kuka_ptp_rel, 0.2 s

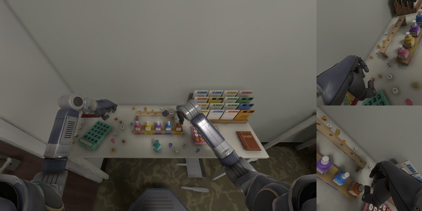R joints 32 35 -63 99 9 -87 31, 517 -131 120, -4 -11 -99, 100 4 -4, 14, tips 18 26 106, 18 67 108, 6 44 74, -10 40 66, -21 39 59. L joints 57 40 -52 93 50 -82 -24, 521 278 153, 0 0 -100, -87 49 0, 14, tips 17 -26 106, 17 -68 108, 7 -43 74, -10 -40 65, -22 -39 59. Torso joints 634. Base. Head 0 48. Camera 112 1 694, 67 0 -74, 0 -100 0

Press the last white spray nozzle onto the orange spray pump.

R: PTP_REL {A1 -0.27, A2 0.05, A3 0.04, A4 -0.77, A5 0.22, A6 -0.06, A7 -0.16}
R: GRIP(14.0)
L: PTP_REL {A1 0.12, A2 -0.09, A3 -0.02, A4 0.24, A5 -0.04, A6 -0.09, A7 0.03}
L: GRIP(14.3)
